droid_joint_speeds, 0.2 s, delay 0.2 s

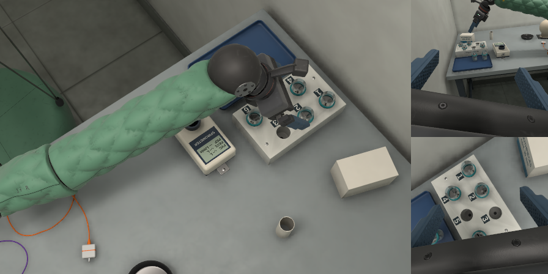R joints 37 26 -32 87 -146 70 9, 957 -211 159, 57 20 -80, 34 -94 1, 110. L joints -17 17 17 131 -88 61 -75, 548 268 265, 59 -80 -7, -78 -54 -31, 110. Torso joints 842. Camera 829 -683 1076, -4 38 -92, 100 6 -1

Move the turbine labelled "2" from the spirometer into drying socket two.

[-0.14, 0.14, 0.14, 0.39, 0.05, 0.21, 0.08, 0.00, 0.00, 0.00, 0.00, -0.01, 0.00, 0.00, -0.01, 0.00, 0.003]
